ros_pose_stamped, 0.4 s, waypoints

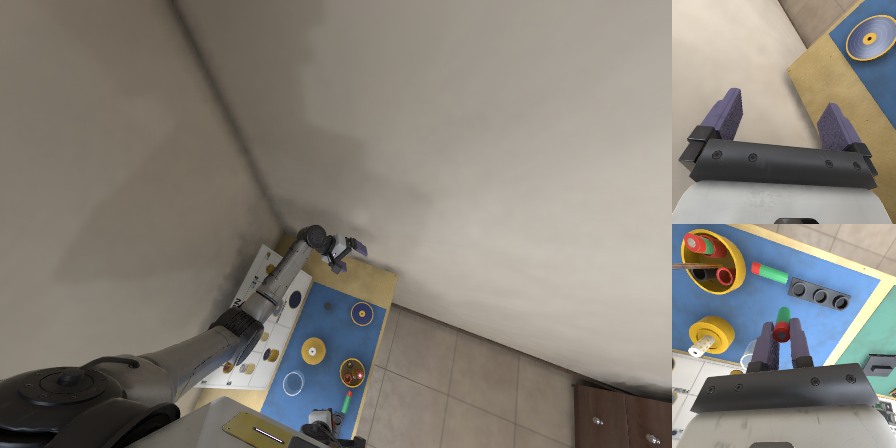R -6 -40 140, 9 -18 -98, -90 -44 0, 17. L 460 51 209, 7 -80 -59, -56 46 -69, 94. Base. Camera 216 21 1014, 39 15 -91, 35 -94 0
right_pose: {position: {x: -0.0063, y: -0.0398, z: 0.1402}, orientation: {x: 0.845, y: -0.525, z: 0.086, w: 0.054}}
right_gripper: {position: 0.0169}
left_pose: {position: {x: 0.4603, y: 0.0513, z: 0.2090}, orientation: {x: 0.275, y: -0.849, z: 0.440, w: 0.101}}
left_gripper: {position: 0.0940}
base: {forward: 0.0000, left: 0.0000, turn_left: 0.000}

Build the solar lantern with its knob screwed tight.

right_pose: {position: {x: 0.0776, y: -0.0485, z: 0.1428}, orientation: {x: 0.911, y: -0.397, z: 0.099, w: 0.039}}
right_gripper: {position: 0.0000}
left_pose: {position: {x: 0.4601, y: 0.0517, z: 0.2092}, orientation: {x: 0.275, y: -0.849, z: 0.440, w: 0.101}}
base: {forward: -0.0003, left: 0.0000, turn_left: 0.000}
